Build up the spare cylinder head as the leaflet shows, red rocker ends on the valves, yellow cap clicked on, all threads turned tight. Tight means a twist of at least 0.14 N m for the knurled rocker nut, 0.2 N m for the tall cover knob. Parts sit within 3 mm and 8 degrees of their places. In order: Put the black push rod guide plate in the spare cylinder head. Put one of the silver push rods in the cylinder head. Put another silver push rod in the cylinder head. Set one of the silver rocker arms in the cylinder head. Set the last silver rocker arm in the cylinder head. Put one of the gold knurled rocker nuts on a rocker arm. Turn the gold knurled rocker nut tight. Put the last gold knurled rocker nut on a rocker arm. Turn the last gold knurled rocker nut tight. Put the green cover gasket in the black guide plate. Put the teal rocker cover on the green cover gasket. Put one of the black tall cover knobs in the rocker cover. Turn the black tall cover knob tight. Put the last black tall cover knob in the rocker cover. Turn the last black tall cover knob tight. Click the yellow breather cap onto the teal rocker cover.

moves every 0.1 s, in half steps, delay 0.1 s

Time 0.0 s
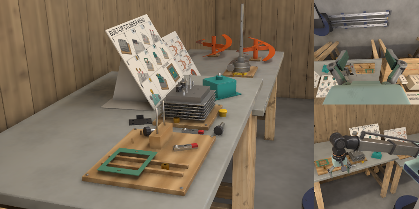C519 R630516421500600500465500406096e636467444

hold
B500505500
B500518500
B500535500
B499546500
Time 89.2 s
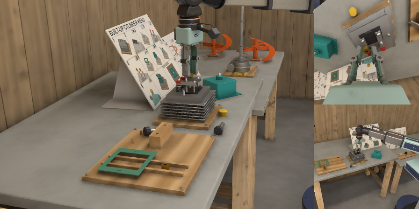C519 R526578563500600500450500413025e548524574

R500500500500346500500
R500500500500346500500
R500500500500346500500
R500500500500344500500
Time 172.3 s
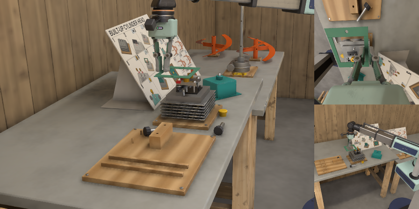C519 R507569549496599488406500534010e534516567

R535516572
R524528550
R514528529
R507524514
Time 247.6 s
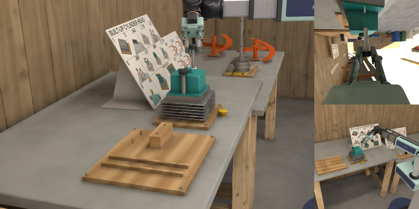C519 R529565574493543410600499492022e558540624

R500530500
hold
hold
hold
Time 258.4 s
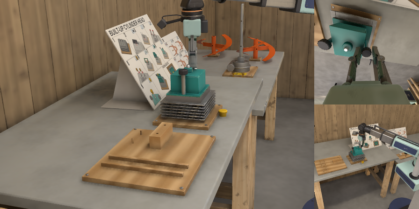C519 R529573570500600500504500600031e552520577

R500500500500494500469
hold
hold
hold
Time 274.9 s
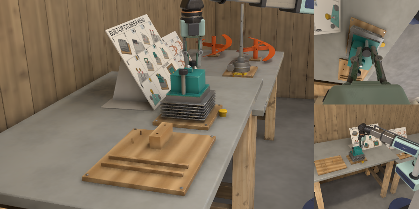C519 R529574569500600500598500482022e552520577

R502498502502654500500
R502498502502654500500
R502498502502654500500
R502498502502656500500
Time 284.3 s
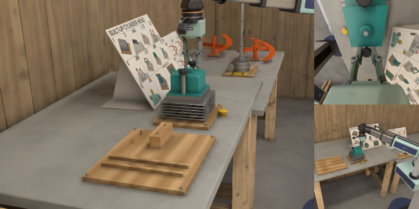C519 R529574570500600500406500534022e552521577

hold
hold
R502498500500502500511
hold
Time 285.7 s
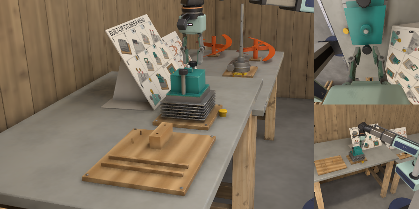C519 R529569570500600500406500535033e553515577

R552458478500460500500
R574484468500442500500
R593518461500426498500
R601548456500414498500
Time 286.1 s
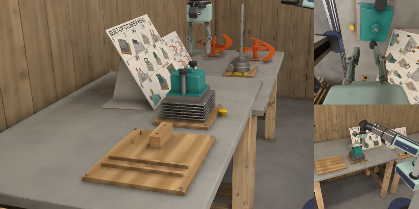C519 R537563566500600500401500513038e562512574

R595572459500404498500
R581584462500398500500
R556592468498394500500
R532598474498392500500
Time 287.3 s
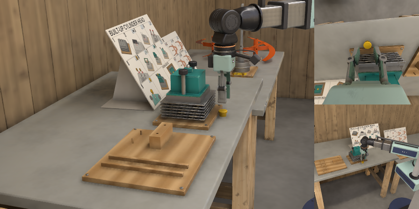C519 R551599556500600500465500406038e574542567

hold
hold
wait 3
R502504498
R502512498
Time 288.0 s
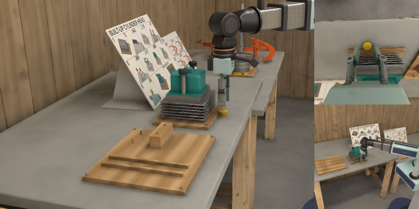C519 R551600556500600500466500406038e573543567

R502522496
R502532496
R502536496
R502538498
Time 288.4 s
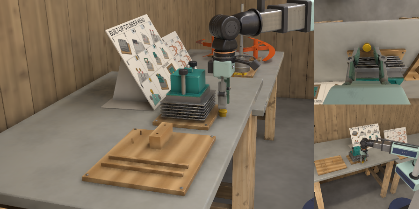C519 R551604556500600500466500406038e574546566

R502530500
R500524500
hold
hold
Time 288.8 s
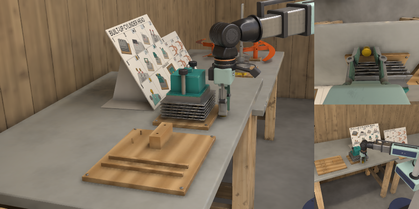C519 R551609556500600500466500406038e574550566

hold
R500500500500500500462
hold
hold
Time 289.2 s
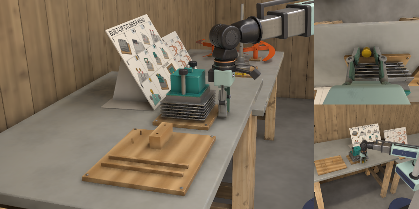C519 R551609556500600500466500406035e574550566

hold
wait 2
R500494500
R500484500
R500468500
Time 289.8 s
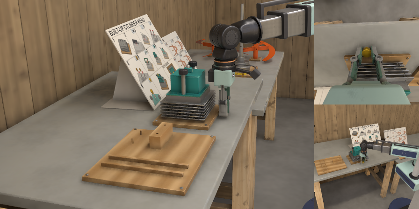C519 R551609556500600500466500406023e574549566

R500452500
R500436500
R500422500
R496408500500496500500
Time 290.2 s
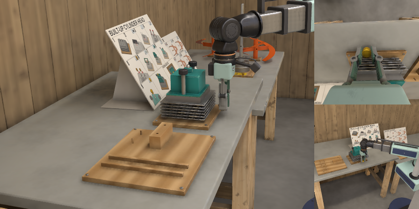C519 R551601556500600500466500406023e574542566

R490398501500492500500
R480390502500484500500
R468384502500472500500
R448386504500456498500
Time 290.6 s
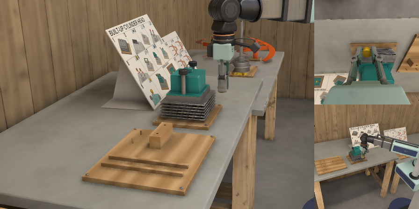C519 R550585556500600500471500404023e572528566

R430392505500440498500
R410406507500424498500
R400422510500416500500
R404446509502418500500
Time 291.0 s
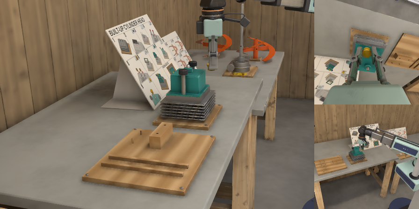C519 R539569557501600500503500400023e559515566

R418468508502430500500
R442488504502450500500
R464498503500468500500
R482504501
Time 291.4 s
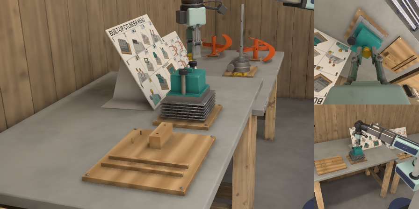C519 R527563558501600501538500408023e548511566

hold
hold
hold
hold
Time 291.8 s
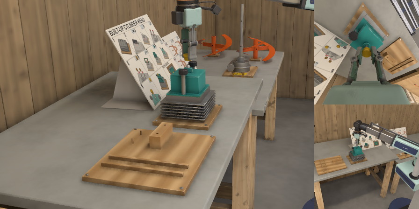C519 R525564558501600501543500410023e548512566

R500502500
R500506500
R500514500
R500520500498500502500
R500522500
R500524502
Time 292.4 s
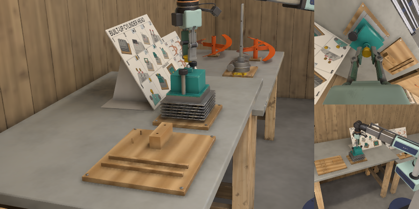C519 R525566558501600500542500409023e548514566

R500522502
R500522500
R500518500
R500514500
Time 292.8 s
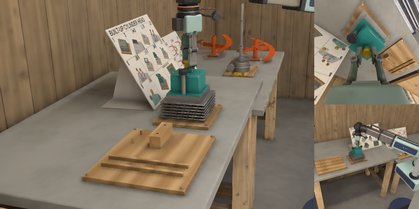C519 R525570558500600500543500409023e548517567

R500514500
hold
R500514498
hold
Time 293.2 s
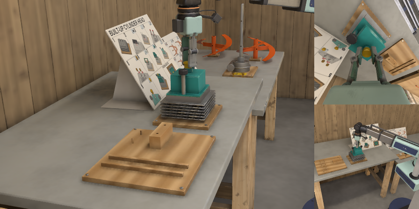C519 R525570558500600500542500409023e548517567

R500512498
R500510498
R500506498
R500502498
R500500498
R500496498
R500494498
R500492498
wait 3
R500494498
R500496498
R500498498
R500498498500500500512
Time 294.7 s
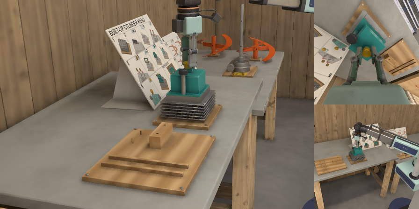C519 R525570558500600500542500409023e548517567

hold
R500500498
hold
hold
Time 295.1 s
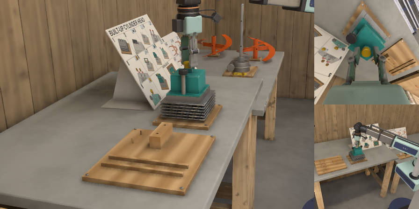C519 R525570558500600500543500409035e548517566

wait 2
R500490500
R500476500500500500540
R500452500500500500540
R500430500500500500540
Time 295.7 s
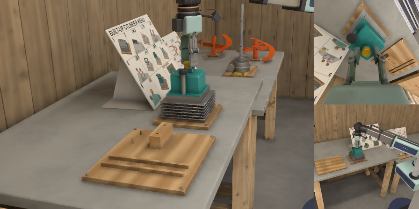C519 R525568558500600500543500409040e548514566

R500406500500500500540
R500390500500500500524
R500388500
R500398500
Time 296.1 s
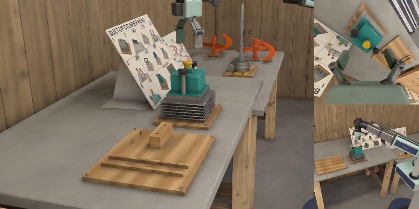C519 R525553558500600500542500409096e548501566

R500420500
R500442500
R500466500
hold
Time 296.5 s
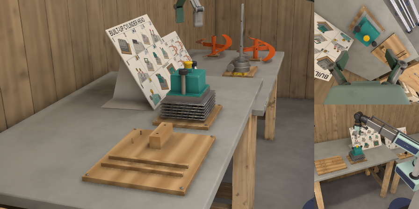C519 R525542558500600500542500409096e547493566

hold
hold
hold
hold
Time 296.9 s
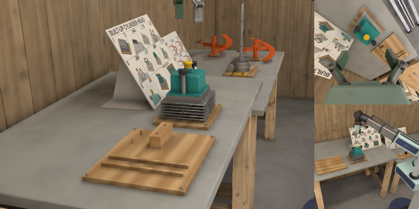C519 R525540558500600500542500409096e547491566

hold
hold
hold
hold
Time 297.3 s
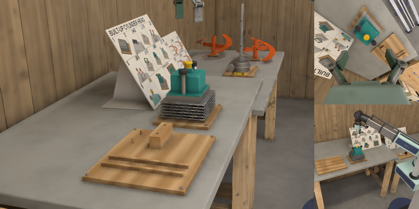C519 R525540558500600500542500409096e547491566

hold
hold
hold
hold
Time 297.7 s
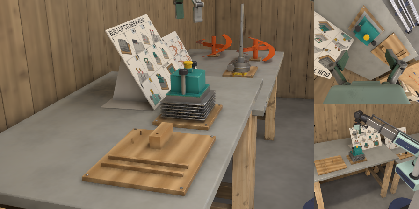C519 R525540558500600500542500409096e547491566

done
